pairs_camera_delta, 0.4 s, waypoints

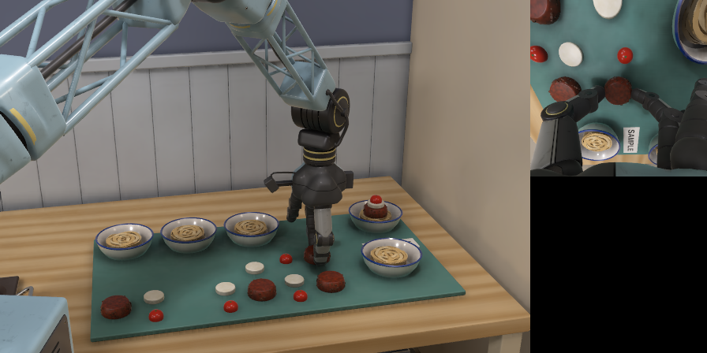R 100 135 1359, 0 93 38, -12 -37 92, 41, tips 0 -34 176, 30 120 161, 0 30 177, -30 118 163. Base. Camera 665, -1 -93 -38

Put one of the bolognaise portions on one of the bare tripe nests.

position x=+39 y=-58 z=-32 grip=-15 thumb thumb_x=+0 thumb_y=+4 thumb_z=-1 index index_x=+0 index_y=-9 index_z=+7 middle middle_x=+0 middle_y=-6 middle_z=+0 ring ring_x=+0 ring_y=-8 ring_z=+6 | base forward=+0 left=+0 turn_left=+0.0
